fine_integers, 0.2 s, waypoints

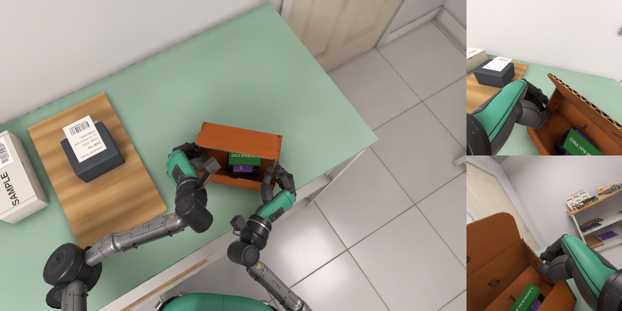R 546 -94 117, 94 17 -28, 25 -93 26, 0, tips 16 40 124, 22 55 127, 3 49 123, -12 48 120, -27 49 109. L 569 96 127, 62 -33 -71, -48 -88 -1, 2, tips 18 -35 124, 22 -57 126, 4 -49 124, -12 -55 120, -27 -50 110. Base. Camera 256 0 962, 35 1 -94, 9 -100 2
54586,-9373,11723,24076,5553,18436,0,1580,3955,12407,2177,5538,12703,334,4904,12331,-1190,4782,12000,-2709,4873,10887,56912,9614,12675,26623,-6892,11044,221,1831,-3545,12422,2235,-5679,12631,442,-4852,12353,-1181,-5521,12037,-2732,-4999,10955,0,0,0

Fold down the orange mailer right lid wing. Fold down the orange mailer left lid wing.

54801,-8870,10757,24319,5812,18166,0,1689,7236,10690,1895,2737,11402,434,4357,12055,-1194,4701,11991,-2731,4780,10849,55747,10521,14541,26638,-8108,10798,740,1733,-3093,12422,2232,-5959,12579,442,-5403,12355,-1181,-5972,12036,-2733,-5501,10955,2,13,5
